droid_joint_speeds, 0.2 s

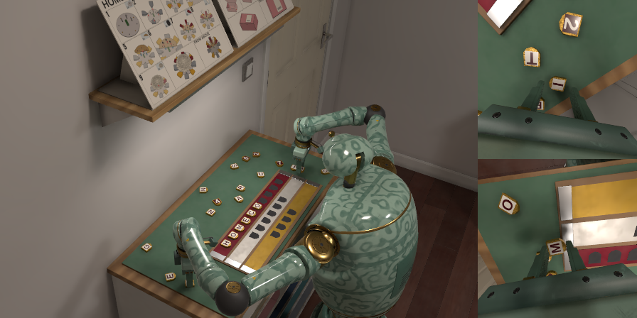R joints 128 65 -112 120 130 -103 73, 453 -301 57, 0 -1 -100, -22 98 -1, 34. L joints 130 79 -116 111 129 -108 110, 451 422 47, -1 0 -100, -70 71 1, 51. Torso joints 208. Base. Camera -316 1269 1407, 45 -65 -61, -81 -59 3

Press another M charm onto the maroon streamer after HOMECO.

[-0.26, -0.68, 0.31, -0.05, 0.03, 0.09, -0.89, 1.00, 0.01, 0.00, 0.00, 0.01, 0.00, -0.01, 0.01, 0.54, 0.000, 0.000, 0.000, 0.00]
